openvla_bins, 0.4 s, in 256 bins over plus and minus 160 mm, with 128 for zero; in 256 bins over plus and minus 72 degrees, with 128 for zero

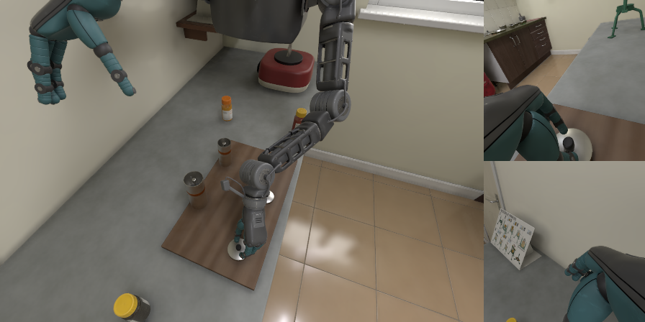R -223 -101 320, 9 92 38, -100 9 0, 96, tips 15 -12 123, 21 106 124, 4 106 125, -13 107 122. L -6 246 637, -34 70 63, -33 -71 61, 17, tips 15 -25 124, 15 -69 125, 7 -44 74, -10 -40 66. Base. Camera 681, 1 -65 -76

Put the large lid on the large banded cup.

128 128 128 128 128 128 255 128 128 128 128 128 128 128 128 128 128 128 128 128 128 128 128 128 128 28 128 125 128 128 131 128 128 128 128 128 128 128 128 128 128
